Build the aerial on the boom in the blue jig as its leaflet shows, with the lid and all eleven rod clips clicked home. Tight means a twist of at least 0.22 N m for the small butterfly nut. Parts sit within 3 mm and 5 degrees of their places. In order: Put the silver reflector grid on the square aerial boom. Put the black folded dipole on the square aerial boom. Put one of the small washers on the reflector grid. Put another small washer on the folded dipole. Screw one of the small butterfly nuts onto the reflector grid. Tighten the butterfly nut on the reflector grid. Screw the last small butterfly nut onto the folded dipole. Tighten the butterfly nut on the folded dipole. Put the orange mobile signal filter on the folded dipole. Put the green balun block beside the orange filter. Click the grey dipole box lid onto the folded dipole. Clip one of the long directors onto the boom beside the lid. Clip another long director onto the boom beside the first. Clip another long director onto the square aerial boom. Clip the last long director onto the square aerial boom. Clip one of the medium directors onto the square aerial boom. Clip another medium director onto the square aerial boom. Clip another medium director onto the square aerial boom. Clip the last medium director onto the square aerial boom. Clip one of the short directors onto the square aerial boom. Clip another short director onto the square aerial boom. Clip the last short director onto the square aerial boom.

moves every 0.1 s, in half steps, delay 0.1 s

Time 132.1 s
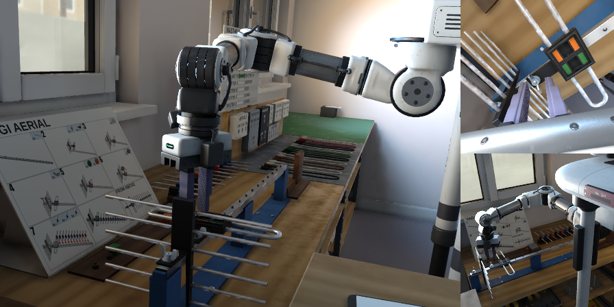C511 R486557433500600500569500573024e512491518

R472496605500426500500
R471508610500420500500
R471518613500418500500
R469522614500418500500
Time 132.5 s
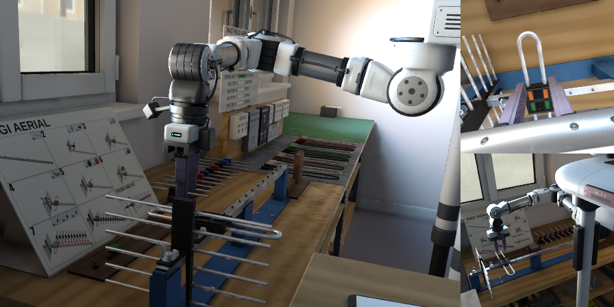C511 R480557455499600500522500598033e517492535

R471526613500416500500
R471530613502416499500
R471534613502418499500
R471538613500418500500
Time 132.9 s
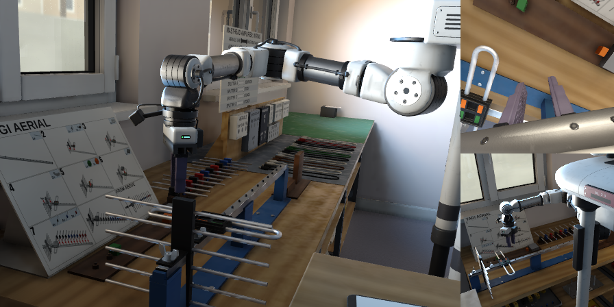C511 R474563479500600500463500593033e525496550

R471542610500420500500
R472546608500422500500
R474550601500426500500
R477552591500432500500
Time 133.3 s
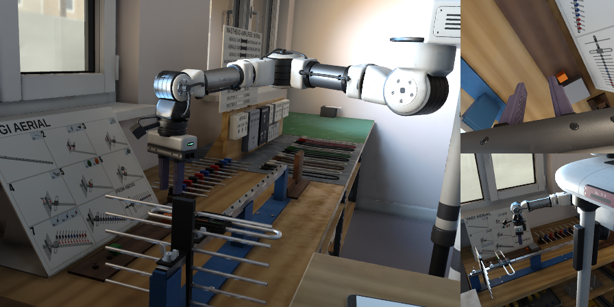C511 R468572502500600500419500558033e533502561

R483548566500450500500
R489542541500470500500
R495524519500486500500
hold
